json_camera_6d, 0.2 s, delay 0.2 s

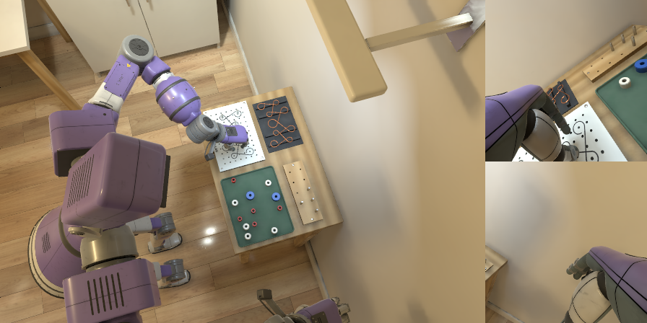R 156 332 833, 0 33 94, 96 -26 9, 96, tips 15 -12 123, 21 106 124, 4 106 125, -13 107 122. L -17 -51 1319, 2 32 95, -96 27 -7, 10, tips 15 -29 124, 16 -64 126, 6 -43 71, -10 -41 65. Base. Camera 1298, 0 -33 -94
{"right": {"position": [0.156, 0.332, 0.833], "rotation": [-0.273, -0.909, 0.317, 0.962, -0.257, 0.090], "gripper": 0.096, "thumb": [0.015, -0.012, 0.123], "index": [0.021, 0.106, 0.124], "middle": [0.004, 0.106, 0.125], "ring": [-0.013, 0.107, 0.122]}, "left": {"position": [-0.017, -0.051, 1.319], "rotation": [0.281, 0.908, -0.311, -0.959, 0.274, -0.067], "gripper": 0.010, "thumb": [0.015, -0.029, 0.124], "index": [0.016, -0.064, 0.126], "middle": [0.006, -0.043, 0.071], "ring": [-0.010, -0.041, 0.065]}, "base": [0.000, 0.000, 0.000]}

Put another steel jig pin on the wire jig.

{"right": {"position": [0.156, 0.332, 0.833], "rotation": [-0.273, -0.909, 0.316, 0.962, -0.257, 0.091], "gripper": 0.096, "thumb": [0.015, -0.012, 0.123], "index": [0.021, 0.106, 0.124], "middle": [0.004, 0.106, 0.125], "ring": [-0.013, 0.107, 0.122]}, "left": {"position": [0.067, -0.005, 1.302], "rotation": [0.281, 0.906, -0.317, -0.960, 0.271, -0.077], "gripper": 0.009, "thumb": [0.015, -0.029, 0.124], "index": [0.016, -0.064, 0.125], "middle": [0.006, -0.043, 0.073], "ring": [-0.010, -0.040, 0.066]}, "base": [0.000, 0.000, 0.000]}
